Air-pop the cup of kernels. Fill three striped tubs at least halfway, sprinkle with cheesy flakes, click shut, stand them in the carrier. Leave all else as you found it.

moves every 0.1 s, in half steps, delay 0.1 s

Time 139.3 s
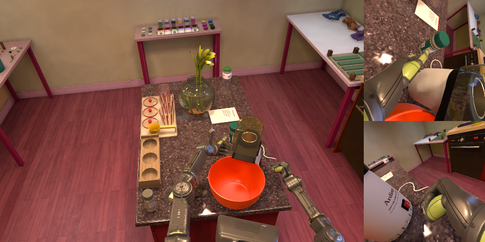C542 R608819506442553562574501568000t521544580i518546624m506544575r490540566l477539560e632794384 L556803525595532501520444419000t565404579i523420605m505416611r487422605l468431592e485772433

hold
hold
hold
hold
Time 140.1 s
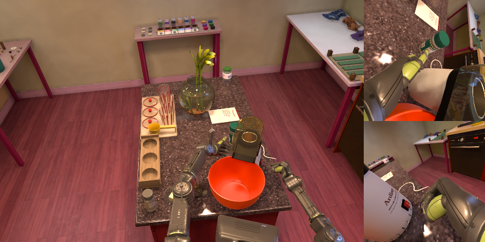C542 R608819506442553562574501568000t521544580i518546624m506544575r490540566l477539560e632794384 L556803525595532501520444419000t565404579i523420605m505416611r487422605l468431592e485772433

hold
hold
hold
hold
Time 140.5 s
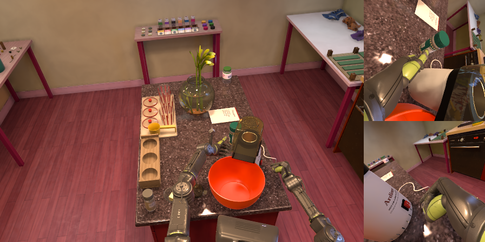C542 R608819506442553562574501568000t521544580i518546624m506544575r490540566l477539560e632794384 L556803525595532501520444419000t565404579i523420605m505416611r487422605l468431592e485772433

hold
hold
hold
hold
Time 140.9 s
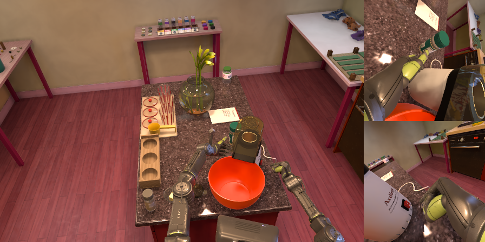C542 R608819506442553562574501568000t521544580i518546624m506544575r490540566l477539560e632794384 L556803525595532501520444419000t565404579i523420605m505416611r487422605l468431592e485772433

hold
hold
hold
hold
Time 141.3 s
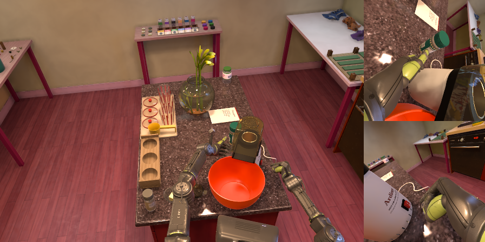C542 R608819506442553562574501568000t521544580i518546624m506544575r490540566l477539560e632794384 L556803525595532501520444419000t565404579i523420605m505416611r487422605l468431592e485772433

hold
hold
hold
hold
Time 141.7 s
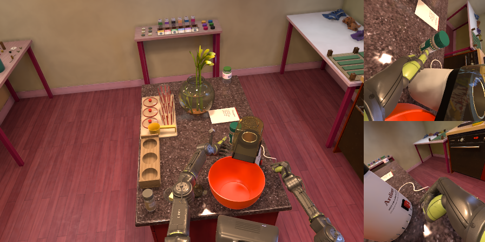C542 R608819506442553562574501568000t521544580i518546624m506544575r490540566l477539560e632794384 L556803525595532501520444419000t565404579i523420605m505416611r487422605l468431592e485772433

hold
hold
hold
hold
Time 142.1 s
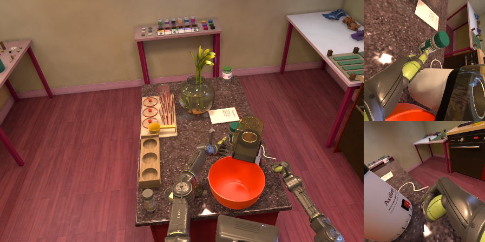C542 R608819506442553562574501568000t521544580i518546624m506544575r490540566l477539560e632794384 L556803525595532501520444419000t565404579i523420605m505416611r487422605l468431592e485772433

hold
hold
hold
hold
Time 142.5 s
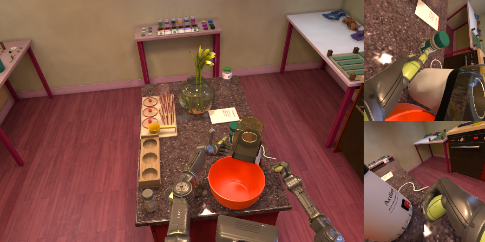C542 R608819506442553562574501568000t521544580i518546624m506544575r490540566l477539560e632794384 L556803525595532501520444419000t565404579i523420605m505416611r487422605l468431592e485772433

hold
hold
hold
hold
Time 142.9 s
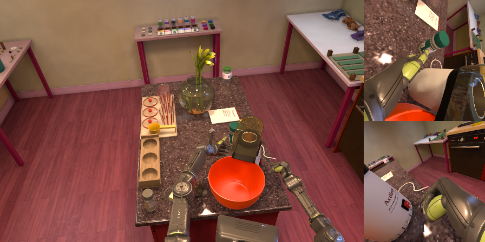C542 R608819506442553562574501568000t521544580i518546624m506544575r490540566l477539560e632794384 L556803525595532501520444419000t565404579i523420605m505416611r487422605l468431592e485772433

hold
hold
hold
hold
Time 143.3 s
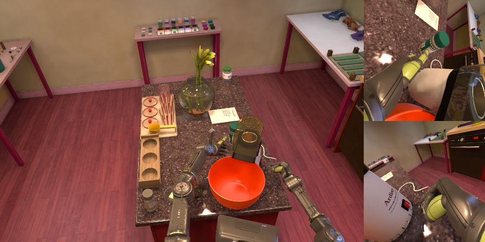C542 R608819506442553562574501568000t521544580i518546624m506544575r490540566l477539560e632794384 L556803525595532501520444419000t565404579i523420605m505416611r487422605l468431592e485772433

hold
hold
hold
hold
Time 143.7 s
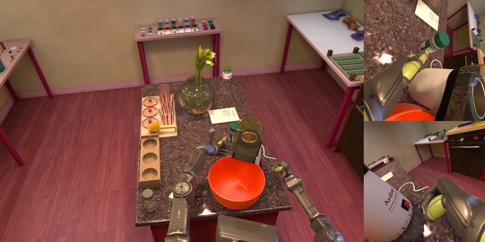C542 R608819506442553562574501568000t521544580i518546624m506544575r490540566l477539560e632794384 L556803525595532501520444419000t565404579i523420605m505416611r487422605l468431592e485772433

hold
hold
hold
hold
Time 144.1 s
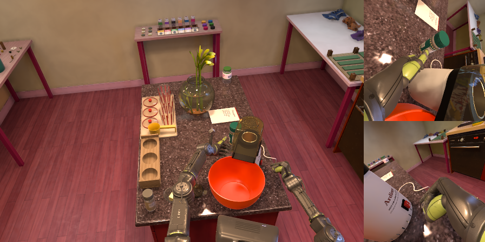C542 R608819506442553562574501568000t521544580i518546624m506544575r490540566l477539560e632794384 L556803525595532501520444419000t565404579i523420605m505416611r487422605l468431592e485772433

hold
hold
hold
hold
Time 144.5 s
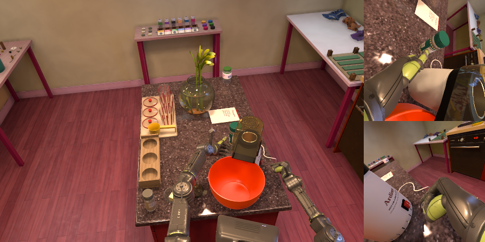C542 R608819506442553562574501568000t521544580i518546624m506544575r490540566l477539560e632794384 L556803525595532501520444419000t565404579i523420605m505416611r487422605l468431592e485772433

hold
hold
hold
hold
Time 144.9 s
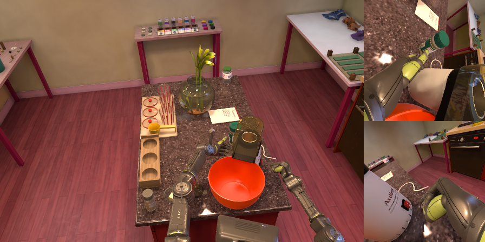C542 R608819506442553562574501568000t521544580i518546624m506544575r490540566l477539560e632794384 L556803525595532501520444419000t565404579i523420605m505416611r487422605l468431592e485772433

hold
hold
hold
hold
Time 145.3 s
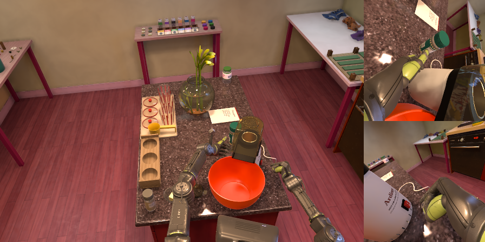C542 R608819506442553562574501568000t521544580i518546624m506544575r490540566l477539560e632794384 L556803525595532501520444419000t565404579i523420605m505416611r487422605l468431592e485772433

hold
hold
hold
hold
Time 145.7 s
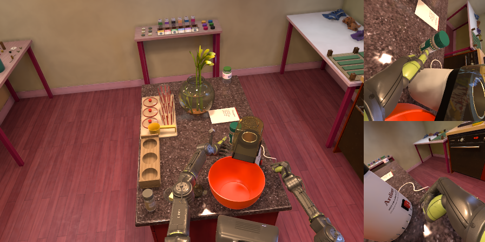C542 R608819506442553562574501568000t521544580i518546624m506544575r490540566l477539560e632794384 L556803525595532501520444419000t565404579i523420605m505416611r487422605l468431592e485772433

hold
hold
hold
hold
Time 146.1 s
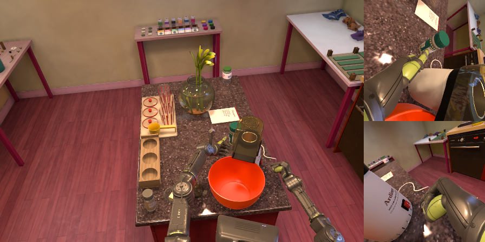C542 R608819506442553562574501568000t521544580i518546624m506544575r490540566l477539560e632794384 L556803525595532501520444419000t565404579i523420605m505416611r487422605l468431592e485772433

hold
hold
hold
hold
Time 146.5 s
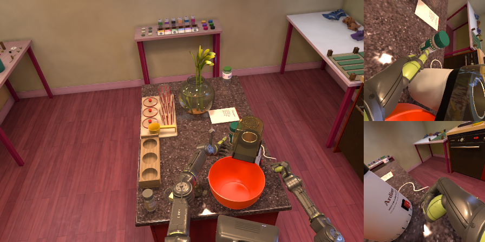C542 R608819506442553562574501568000t521544580i518546624m506544575r490540566l477539560e632794384 L556803525595532501520444419000t565404579i523420605m505416611r487422605l468431592e485772433

hold
hold
hold
hold
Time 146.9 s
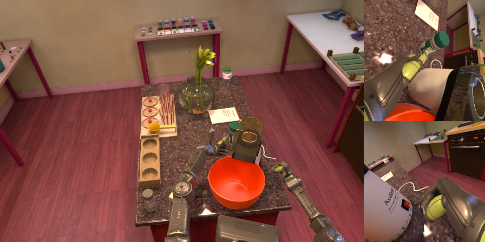C542 R608819506442553562574501568000t521544580i518546624m506544575r490540566l477539560e632794384 L556803525595532501520444419000t565404579i523420605m505416611r487422605l468431592e485772433

hold
hold
hold
hold
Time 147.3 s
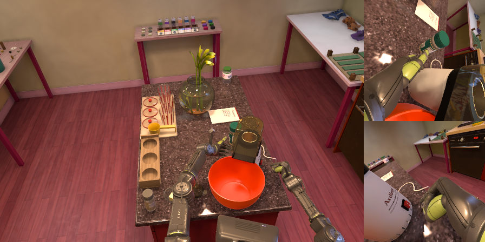C542 R608819506442553562574501568000t521544580i518546624m506544575r490540566l477539560e632794384 L556803525595532501520444419000t565404579i523420605m505416611r487422605l468431592e485772433

hold
hold
hold
hold
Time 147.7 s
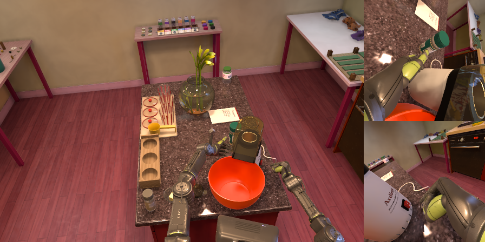C542 R608819506442553562574501568000t521544580i518546624m506544575r490540566l477539560e632794384 L556803525595532501520444419000t565404579i523420605m505416611r487422605l468431592e485772433

hold
hold
hold
hold
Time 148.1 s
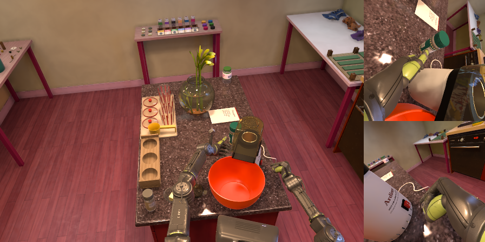C542 R608819506442553562574501568000t521544580i518546624m506544575r490540566l477539560e632794384 L556803525595532501520444419000t565404579i523420605m505416611r487422605l468431592e485772433

hold
hold
hold
hold
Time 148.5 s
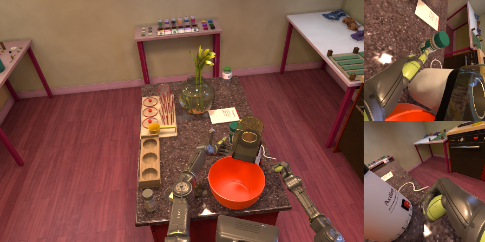C542 R608819506442553562574501568000t521544580i518546624m506544575r490540566l477539560e632794384 L556803525595532501520444419000t565404579i523420605m505416611r487422605l468431592e485772433

hold
hold
hold
hold
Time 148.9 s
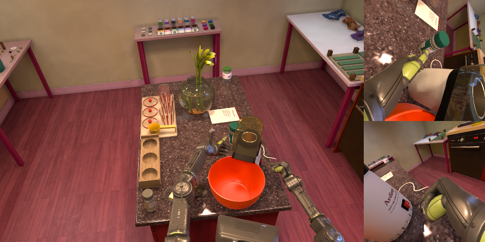C542 R608819506442553562574501568000t521544580i518546624m506544575r490540566l477539560e632794384 L556803525595532501520444419000t565404579i523420605m505416611r487422605l468431592e485772433

hold
hold
hold
hold
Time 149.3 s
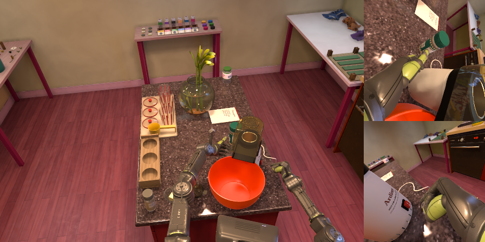C542 R608819506442553562574501568000t521544580i518546624m506544575r490540566l477539560e632794384 L556803525595532501520444419000t565404579i523420605m505416611r487422605l468431592e485772433

hold
hold
hold
hold
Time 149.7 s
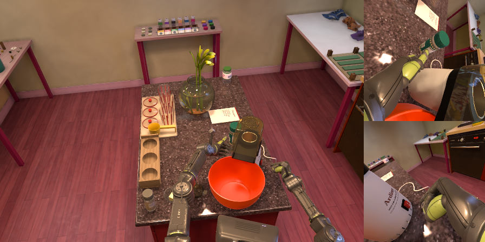C542 R608819506442553562574501568000t521544580i518546624m506544575r490540566l477539560e632794384 L556803525595532501520444419000t565404579i523420605m505416611r487422605l468431592e485772433

hold
hold
hold
hold
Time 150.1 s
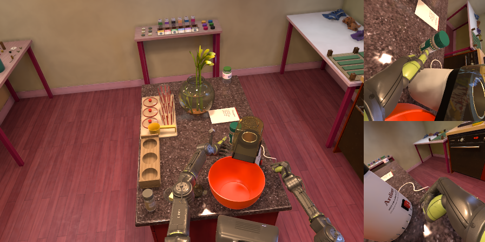C542 R608819506442553562574501568000t521544580i518546624m506544575r490540566l477539560e632794384 L556803525595532501520444419000t565404579i523420605m505416611r487422605l468431592e485772433

hold
hold
hold
hold
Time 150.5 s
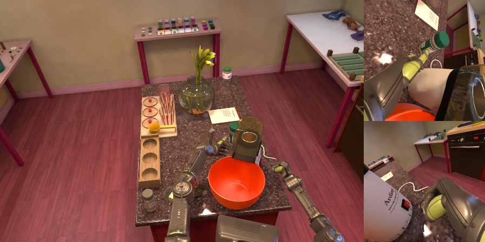C542 R608819506442553562574501568000t521544580i518546624m506544575r490540566l477539560e632794384 L556803525595532501520444419000t565404579i523420605m505416611r487422605l468431592e485772433

hold
hold
hold
hold
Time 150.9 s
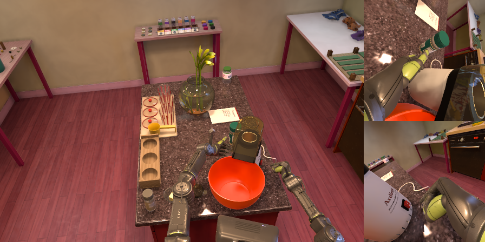C542 R608819506442553562574501568000t521544580i518546624m506544575r490540566l477539560e632794384 L556803525595532501520444419000t565404579i523420605m505416611r487422605l468431592e485772433

hold
hold
hold
hold
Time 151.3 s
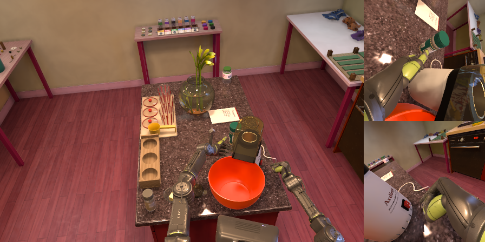C542 R608819506442553562574501568000t521544580i518546624m506544575r490540566l477539560e632794384 L556803525595532501520444419000t565404579i523420605m505416611r487422605l468431592e485772433

hold
hold
hold
hold
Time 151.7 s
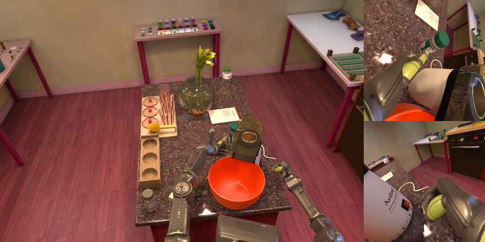C542 R608819506442553562574501568000t521544580i518546624m506544575r490540566l477539560e632794384 L556803525595532501520444419000t565404579i523420605m505416611r487422605l468431592e485772433

hold
hold
hold
hold
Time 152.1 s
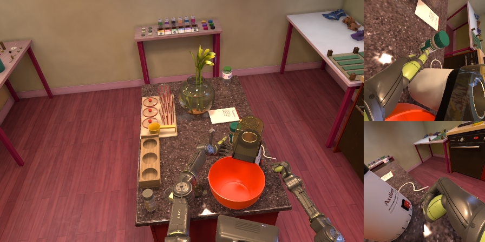C542 R608819506442553562574501568000t521544580i518546624m506544575r490540566l477539560e632794384 L556803525595532501520444419000t565404579i523420605m505416611r487422605l468431592e485772433

hold
hold
hold
hold
